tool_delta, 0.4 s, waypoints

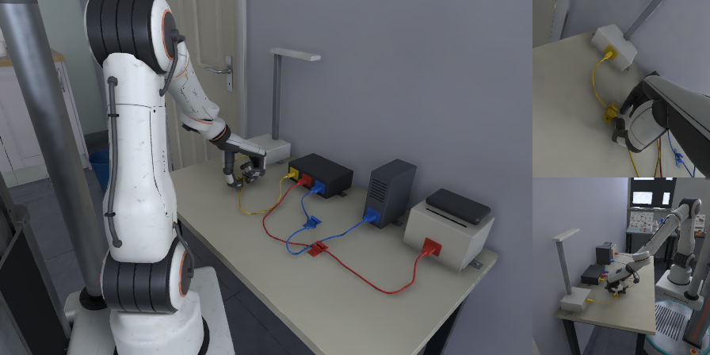R -57 530 915, 9 99 -11, 75 1 66, 1, tips 25 51 155, 25 85 156, 9 61 103, -14 57 91, -30 56 82. Base. Camera 530, 1 48 88, 100 -2 0

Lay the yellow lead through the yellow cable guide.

R498461448501510519551t497465522i496533522m500500503r500500503l500500503 B500500500
